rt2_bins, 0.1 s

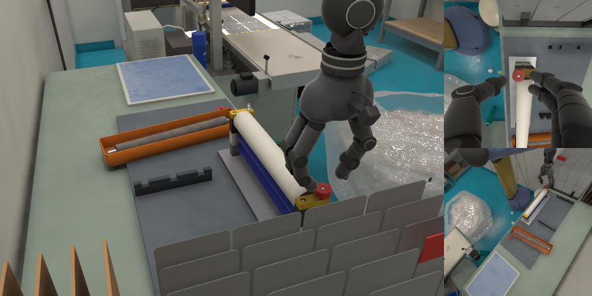R 615 -331 1052, 1 0 -100, 98 -22 1, 43, tips 0 -33 177, 15 31 178, -15 32 178. Base. Camera 1008 56 1442, -39 -74 -54, -88 47 -2

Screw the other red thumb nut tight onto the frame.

0 125 114 132 128 128 152 184 128 128 128 128 128 128 128 128 128 128 128 128
